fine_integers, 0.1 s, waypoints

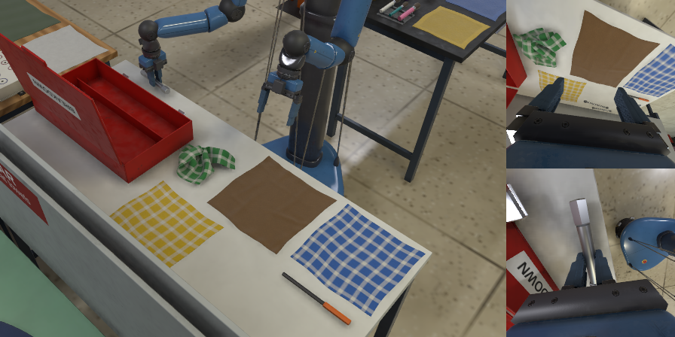R 389 -453 31, 0 0 -100, -96 29 0, 20. L 549 157 254, 40 -2 -91, 5 100 0, 94. Base. Camera 1658 707 1305, -60 -34 -72, -51 86 3
38879,-45292,3072,-18747,25188,15,2006,54888,15746,25366,625,27249,-135,9400,0,0,0

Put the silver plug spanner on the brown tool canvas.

39155,-44600,8720,-18686,25198,-42,8,54863,15777,25388,595,27344,-61,9400,1,-1,0
